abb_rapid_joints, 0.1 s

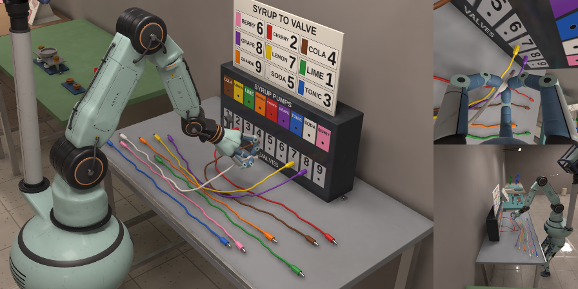R joints -1 24 131 35 -32 45, 532 -71 126, 70 -30 -65, -3 -92 39, 12, tips 0 -16 132, 11 6 131, -12 8 133. Torso joints 305. Base. Camera -477 -1204 1101, 52 68 -52, 79 -61 0
MoveAbsJ [-0.6,23.9,130.7,34.5,-32.4,44.7], vmax, fine, tool0;
g_MoveTo 12.4;
Set_thumb [0.0,-16.1,132.3];
Set_index [10.6,5.8,130.5];
Set_middle [-12.2,7.6,132.5];
Set_torso [305.3];
Set_base [0.0,0.0,0.0];

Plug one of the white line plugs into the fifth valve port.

MoveAbsJ [-0.2,25.0,127.4,21.7,-27.8,49.1], vmax, fine, tool0;
g_MoveTo 0.0;
Set_thumb [0.0,-6.1,125.3];
Set_index [9.6,4.7,130.5];
Set_middle [-2.1,-6.3,120.5];
